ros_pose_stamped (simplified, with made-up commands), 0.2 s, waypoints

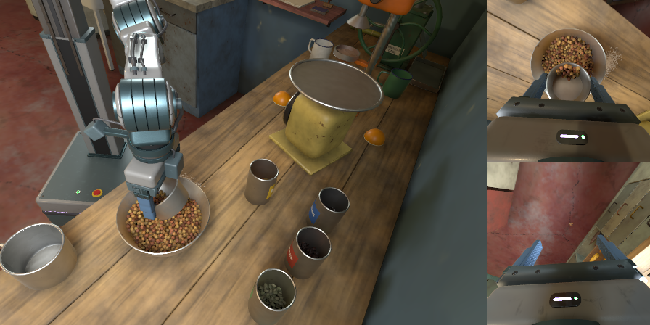R 725 -238 224, 0 0 -100, 0 100 0, 110. L 682 518 130, -1 -1 -100, -98 21 0, 82. Camera 999 625 576, -68 9 -73, 0 99 12
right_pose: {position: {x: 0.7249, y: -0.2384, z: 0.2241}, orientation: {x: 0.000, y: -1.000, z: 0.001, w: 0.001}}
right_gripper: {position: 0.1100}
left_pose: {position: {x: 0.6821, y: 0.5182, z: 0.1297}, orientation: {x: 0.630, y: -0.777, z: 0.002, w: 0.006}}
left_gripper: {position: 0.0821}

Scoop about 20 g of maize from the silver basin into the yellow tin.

right_pose: {position: {x: 0.7247, y: -0.2389, z: 0.2243}, orientation: {x: 0.000, y: -1.000, z: 0.000, w: 0.000}}
left_pose: {position: {x: 0.6841, y: 0.5259, z: 0.1383}, orientation: {x: 0.628, y: -0.775, z: 0.043, w: 0.052}}
left_gripper: {position: 0.0760}
